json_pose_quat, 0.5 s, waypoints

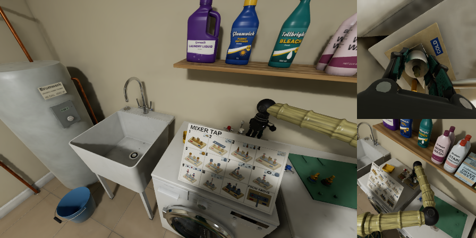R 680 -546 924, 0 0 -100, -30 95 0, 47. Base. Camera 138 -10 1477, 83 -9 -56, -11 -99 0
{"arm": {"position": [0.680, -0.546, 0.924], "rotation": [0.003, 0.154, -0.988, 0.002], "gripper": 0.047}, "base": [0.000, 0.000, 0.000]}

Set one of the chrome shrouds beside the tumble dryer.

{"arm": {"position": [0.680, -0.546, 0.978], "gripper": 0.038}}
